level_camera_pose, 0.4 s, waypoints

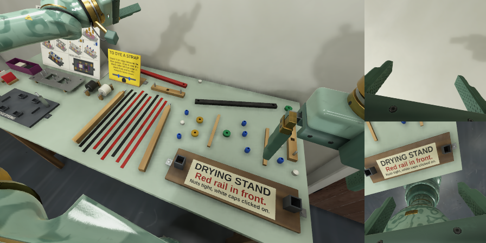R 199 237 108, 0 100 0, 91 0 -41, 110. L -121 119 556, 79 -10 61, -39 68 62, 110. Base. Head 24 50. Camera 1329, 0 77 64, 100 0 0
R550559277500600500591500459110 L470530389579490561461568562110 B500500500 E500500

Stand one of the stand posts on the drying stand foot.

L476535376596490527481549585110
